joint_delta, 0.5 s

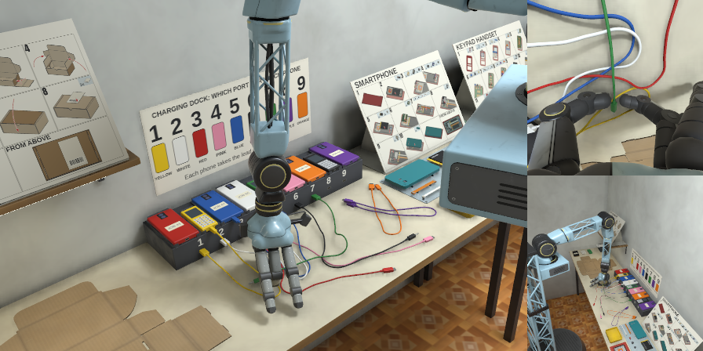R joints 7 72 6 107 -49 -1 -97, 607 24 10, 3 12 -99, -78 63 5, 12, tips 0 -18 158, 30 125 157, 0 17 161, -30 124 158. Torso joints 792. Base. Camera 17 808 822, 52 -71 -48, -83 -55 -8

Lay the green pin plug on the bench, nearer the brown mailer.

R506497486516494481496499t500500500i500500500m500500499r500500500 B500500500
